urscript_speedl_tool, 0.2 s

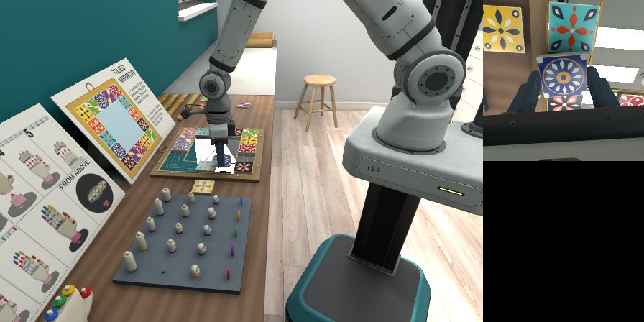R -71 449 740, 0 100 0, -5 0 100, 55. Base. Camera 502, -1 53 85, 100 3 0

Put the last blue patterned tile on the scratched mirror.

speedl(in_tool([-0.026, 0.014, 0.047, 0.00, 0.00, 0.53]), a=5)
rq_move(146)
set_base([0.000, 0.000, 0.00])
